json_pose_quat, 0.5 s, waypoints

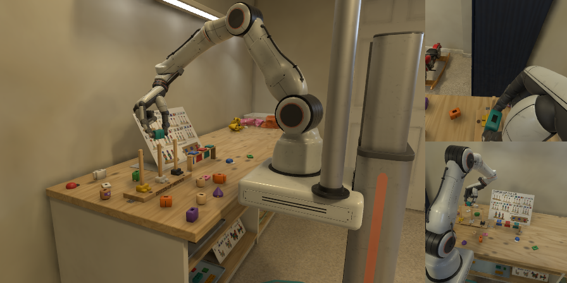R 565 68 226, -40 12 -91, 33 94 -3, 19, tips 21 39 176, 21 93 178, 9 64 89, -15 60 80, -31 59 73. Base. Camera -113 870 415, 47 -86 -21, -88 -48 0
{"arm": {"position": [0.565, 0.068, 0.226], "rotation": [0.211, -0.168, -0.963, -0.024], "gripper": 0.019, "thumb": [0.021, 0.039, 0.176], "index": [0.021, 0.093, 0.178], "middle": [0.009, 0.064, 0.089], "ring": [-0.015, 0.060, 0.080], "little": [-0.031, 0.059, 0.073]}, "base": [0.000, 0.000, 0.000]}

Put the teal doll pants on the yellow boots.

{"arm": {"position": [0.576, 0.161, 0.217], "rotation": [0.194, 0.009, -0.981, 0.003], "gripper": 0.003, "thumb": [0.022, 0.051, 0.173], "index": [0.023, 0.083, 0.176], "ring": [-0.015, 0.061, 0.079], "little": [-0.030, 0.059, 0.073]}}
